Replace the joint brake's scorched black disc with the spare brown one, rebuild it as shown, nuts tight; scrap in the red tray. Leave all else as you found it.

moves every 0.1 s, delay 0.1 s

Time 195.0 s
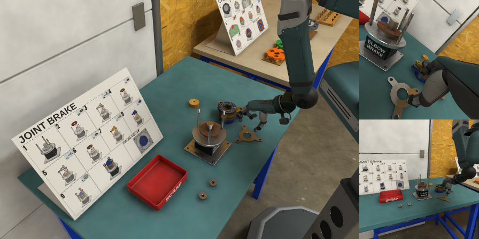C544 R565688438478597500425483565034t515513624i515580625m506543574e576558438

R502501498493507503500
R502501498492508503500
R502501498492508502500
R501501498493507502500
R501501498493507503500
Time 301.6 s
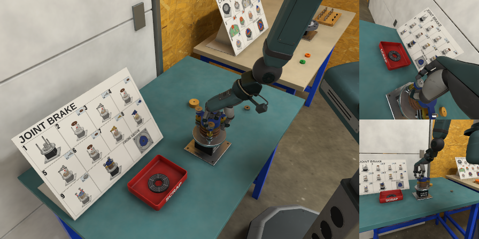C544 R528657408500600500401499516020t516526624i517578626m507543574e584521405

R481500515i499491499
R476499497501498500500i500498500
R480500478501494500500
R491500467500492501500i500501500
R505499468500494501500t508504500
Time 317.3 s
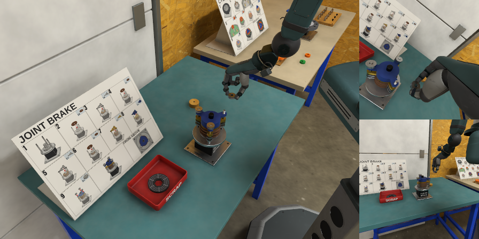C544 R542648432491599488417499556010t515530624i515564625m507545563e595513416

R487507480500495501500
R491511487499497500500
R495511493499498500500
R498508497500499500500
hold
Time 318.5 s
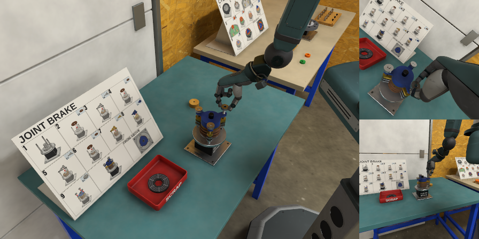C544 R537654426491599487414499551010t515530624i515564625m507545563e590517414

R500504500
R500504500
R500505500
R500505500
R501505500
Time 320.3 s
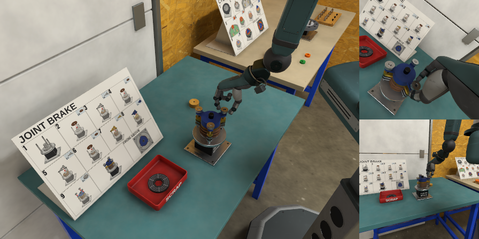C544 R537657426491599487414499551016t515525624i515569625m507544568e587520415

Rm499500505
Rm500499503
Rm500500502
R496500494500498500500t500503500i500496500
R489500484500495499500t501507499i501492498m500501499
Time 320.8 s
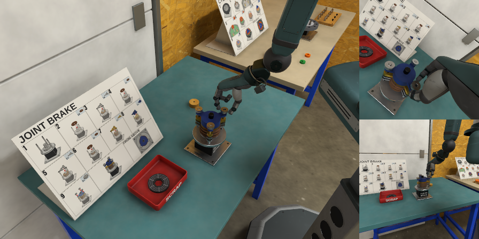C544 R537657425491599487414499550015t515526624i515568626m506543574e587520414

R494501481500495499500t500500501i500499500m500501501
R509500486t500498500m500500501
R522500501499502500500
R525500521499507500500
R516500531500509500500
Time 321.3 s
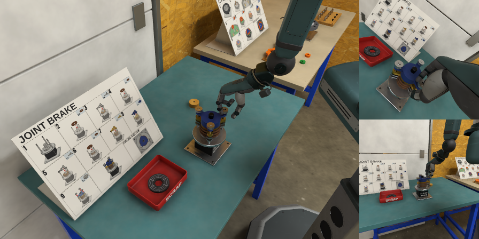C544 R540657422491599487413499549018t515526624i518575627m506543574e588519413

R506501533500508499500
R493500525i499487498
R479500513i500496499
R473500498500497500500i500499500
R475500480500493500500i500501500
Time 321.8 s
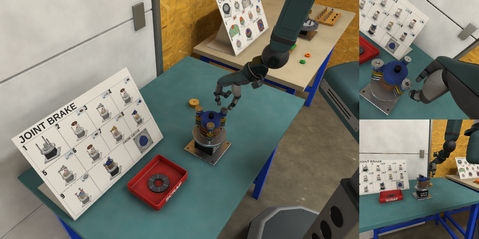C544 R535657431492599487416500554016t511524624i515566625m506543574e588521417

R485499470500492500500
R498500470500494500500t513505501i500501500
R508500477500497501500t518512501
R521501488
R527500504500503501500t501501500
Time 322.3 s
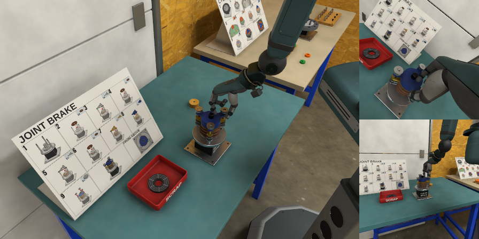C544 R536657419493599486411500546013t517527624i515568625m506543574e586520411

R526500522500507500500
R515501530500509499500
R506501532499508499500t499499500i498490498
R492499524i499487498
R479499513i499496499
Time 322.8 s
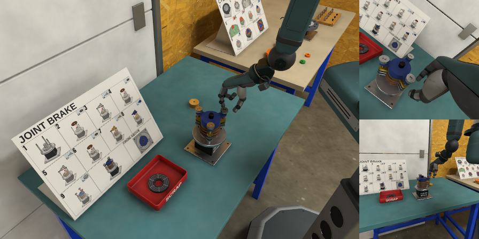C544 R541657431491599487417500556014t516526624i515567625m506543574e589520418

R473501498500497500500i500500501
R475500480500493500500
R485499470500491500500i500501500
R498500469500493501500t513505501
R508501477500497501500t518512501
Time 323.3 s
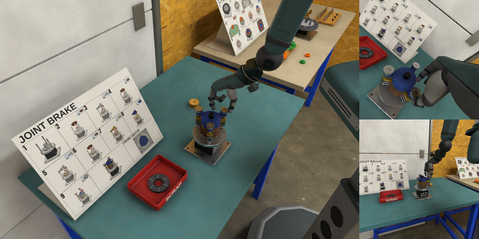C544 R533657422493599487412500547020t511520625i515567625m506543574e586520413

R521501488
R527499504500503500500t501501500
R526499521500507500500
R515501530500509500500t498499500
R506502533500508499500i499491499
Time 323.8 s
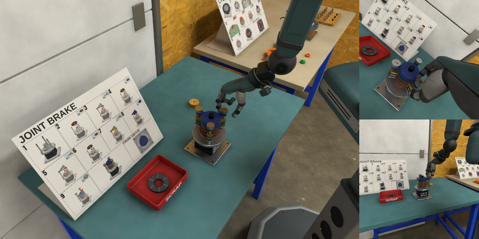C544 R541657425492599487415500552019t516526624i515578626m506543574e588519415

R493500525i499487499
R479499514i500496500
R473500497500497500500i499500500
R475500479500493500500i500501500
R486499470500492500500t504501500i500501500
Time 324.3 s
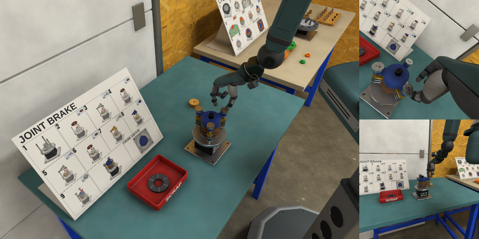C544 R534657429492599487414501552017t502523623i515567626m506543574e587521416

R498500470500494501500t513504501
R508500476500497501500t519510501
R521501487t509508500
R527500504500503500500t502501500
R526500522500507500500t499499500
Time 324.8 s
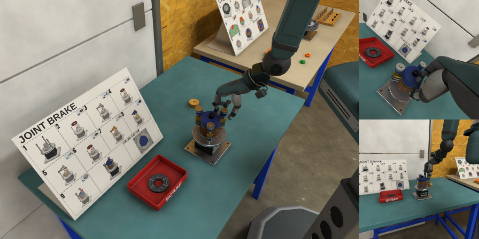C544 R539657420493599486412500547013t517527624i516568626m506543574e587519412

R515501530500509500500
R506501533500508499500i497491498
R499500525500505500500t499500500i499487498
R495499511i500496499
R496500502i500499500
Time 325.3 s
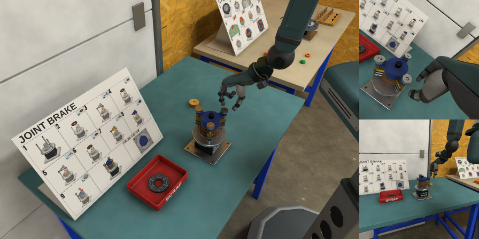C544 R541657431491599487417500556014t515526624i515567625m506543574e589520418

Ri500501500
R502500501500500500500
hold
hold
hold
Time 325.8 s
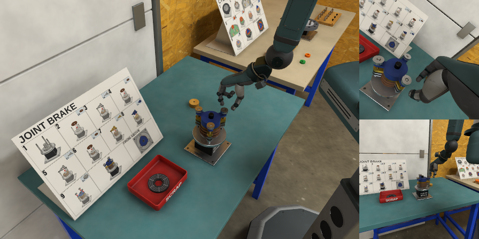C544 R541657432491599487417500556014t515526624i515568625m506543574e589520418

hold
R490500502
R478500500500498500500
R474501486500495500500
R478500472500492500500
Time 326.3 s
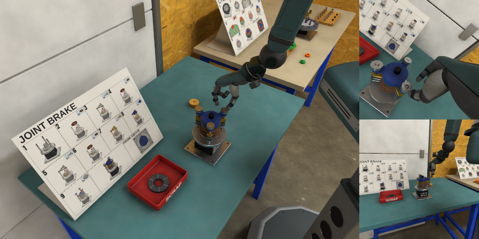C544 R534657430492599487415500553017t507523624i515568625m506543574e587521417

R491500468500492500500
R504500472500495501500t516507501
R515501483t514513500
R525500495499501500500t505503500
R527500513500505500500t501500500
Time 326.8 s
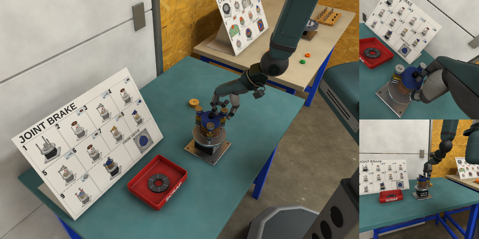C544 R538657420493599486412500547013t517527624i515568625m506543574e586520412

R522500527500509500500t499498500
R510501532500509499500i499498500
R500501530499506499500t499499500i498487499
R485499520
R476500507500499500500i499498499
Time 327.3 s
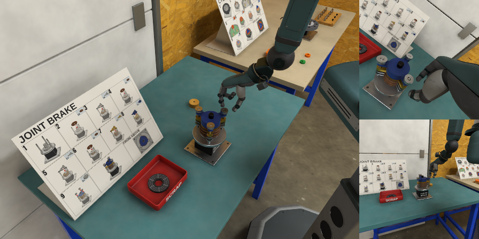C544 R539657432491599487417500556015t515526624i515567626m506543574e588520418

R474501488500495500500i500501500
R479500473500492500500
R492499469500492501500t508504500
R503500472500495501500t515509501
R515501483t513513500
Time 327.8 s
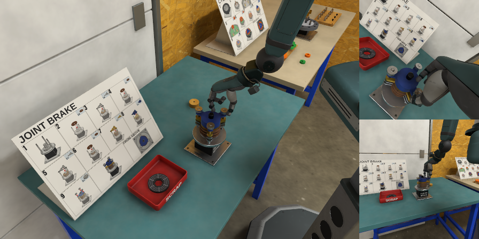C544 R533657421493599486412500547017t513524624i515568626m506543574e586521412

R525500495t504503500
R527500512500505500500t500499500
R522500527500509500500
R510501532500509499500i499498499
R500501531500506499500i498488498
